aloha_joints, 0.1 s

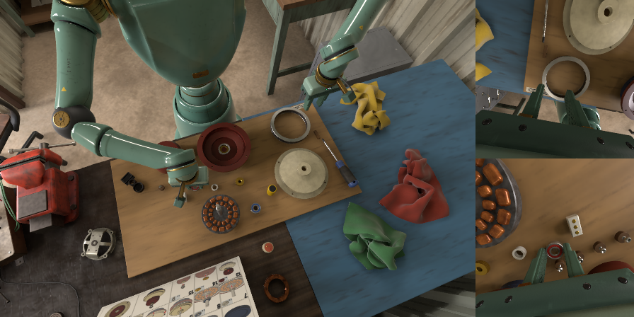R joints 72 28 -80 84 98 -102 -77, 520 -140 36, 0 0 -100, -27 -96 0, 30. L joints 112 64 -113 118 117 -92 81, 427 304 162, 0 0 -100, 0 -100 0, 37. Torso joints 292. Base. Camera 770 -78 801, -36 13 -93, 34 94 0
[1.953, 1.124, -1.974, 2.067, 2.042, -1.607, 1.406, 0.34, 1.262, 0.484, -1.404, 1.474, 1.719, -1.777, -1.338, 0.27, 0.292, 0.000, 0.000, 0.000]

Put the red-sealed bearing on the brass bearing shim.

[1.953, 1.125, -1.974, 2.068, 2.041, -1.607, 1.405, 0.34, 1.324, 0.494, -1.411, 1.548, 1.802, -1.847, -1.247, 0.00, 0.292, 0.000, 0.000, 0.000]
